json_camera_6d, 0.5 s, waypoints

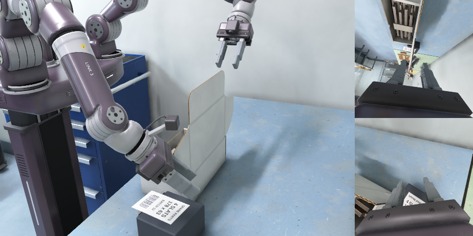R 27 140 719, 73 60 33, 9 39 -92, 50. L 143 -160 960, -29 91 -29, 88 14 -45, 40. Base. Camera 571, -5 -92 -40
{"right": {"position": [0.027, 0.140, 0.719], "rotation": [0.676, -0.699, -0.234, 0.089, 0.393, -0.915], "gripper": 0.050}, "left": {"position": [0.143, -0.160, 0.960], "rotation": [0.367, 0.387, 0.846, 0.884, 0.137, -0.446], "gripper": 0.040}, "base": [0.000, 0.000, 0.000]}

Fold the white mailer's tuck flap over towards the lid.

{"right": {"position": [0.028, 0.141, 0.718], "rotation": [0.676, -0.699, -0.234, 0.089, 0.393, -0.915], "gripper": 0.050}, "left": {"position": [0.112, -0.098, 0.945], "rotation": [0.378, 0.389, 0.840, 0.884, 0.120, -0.453], "gripper": 0.040}, "base": [0.000, 0.000, 0.000]}
